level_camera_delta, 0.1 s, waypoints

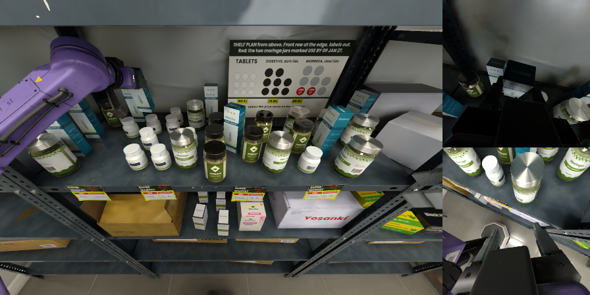R 393 249 171, -31 85 43, 82 0 58, 71. L -286 151 505, -8 42 90, 100 5 7, 51. Base. Head 0 40. Camera 1551, 0 64 77, 100 0 0

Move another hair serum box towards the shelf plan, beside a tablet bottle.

R488481531508511502500 L532542547476506495498 B500500500 E500499
